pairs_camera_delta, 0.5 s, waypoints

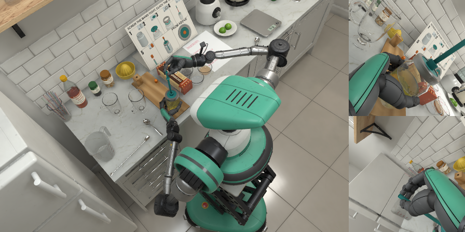R -34 -207 1303, -63 71 -31, -77 -52 36, 4, tips 14 35 124, 24 55 125, 7 54 125, -10 43 56, -22 41 51. L -6 -82 1501, 45 -76 48, 89 32 -33, 72, tips 16 -5 124, 21 -91 126, 4 -92 125, -13 -93 122, -27 -90 109. Base. Camera 2229, -12 -50 -85

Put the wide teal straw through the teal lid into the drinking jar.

R: position x=+1 y=+6 z=+11 rotation rx=-0.2 ry=+0.2 rz=-0.1 grip=-4 thumb thumb_x=+1 thumb_y=+19 thumb_z=-7 index index_x=-2 index_y=-8 index_z=-3 middle middle_x=-2 middle_y=-11 middle_z=-6 ring ring_x=+0 ring_y=-1 ring_z=+0 little little_x=+1 little_y=-1 little_z=+1 | L: position x=+0 y=+0 z=+0 rotation rx=+0.0 ry=+0.3 rz=-0.2 grip=-15 thumb thumb_x=+0 thumb_y=-39 thumb_z=-7 index index_x=+0 index_y=+18 index_z=+0 middle middle_x=+1 middle_y=+11 middle_z=-1 ring ring_x=+1 ring_y=+5 ring_z=+1 little little_x=+0 little_y=+5 little_z=+2 | base forward=+0 left=+0 turn_left=+0.0
